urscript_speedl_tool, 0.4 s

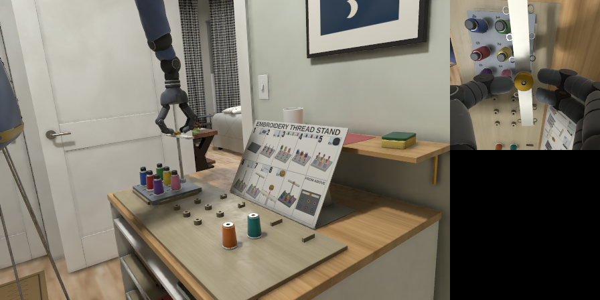R -203 185 1234, -1 100 -1, 85 1 53, 31, tips 0 -28 158, 15 26 160, -15 26 160. Camera 422, -2 21 98, 100 8 0

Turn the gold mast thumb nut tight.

speedl(in_tool([-0.001, -0.001, 0.004, 0.00, 0.00, 0.00]), a=5)
rq_move(244)
set_thumb([0.000, 0.028, -0.017])
set_index([0.000, -0.019, -0.013])
set_middle([0.000, -0.019, -0.013])
